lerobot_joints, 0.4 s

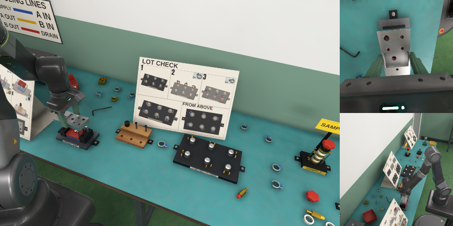R joints -31 31 113 0 36 120, 393 129 110, 0 0 -100, -100 -1 0, 58. Torso joints 482. Base. Camera -40 -415 716, 70 23 -68, 36 -93 5
{"j1.pos": -31.4, "j2.pos": 31.4, "j3.pos": 112.9, "j4.pos": 0.5, "j5.pos": 35.7, "j6.pos": 120.2, "grip.pos": 53, "t1.pos": 482.2, "forward.pos": 0.0, "left.pos": 0.0, "turn_left.pos": 0.0}

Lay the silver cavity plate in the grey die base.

{"j1.pos": -31.3, "j2.pos": 32.9, "j3.pos": 113.0, "j4.pos": 0.6, "j5.pos": 33.9, "j6.pos": 120.0, "grip.pos": 44, "t1.pos": 482.5, "forward.pos": 0.1, "left.pos": 0.2, "turn_left.pos": 0.0}
